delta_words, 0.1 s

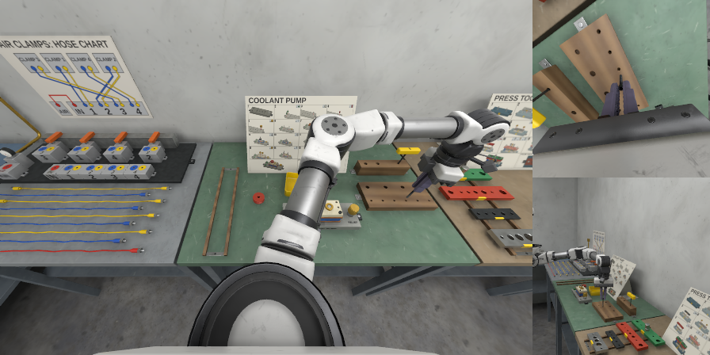R 496 455 360, 0 100 1, -24 1 -97, 8. Base. Head 0 49. Camera 562, 0 75 66, 100 0 0

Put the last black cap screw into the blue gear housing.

R left 41 up 20 near 5 ccw 23 close 8 B500500500
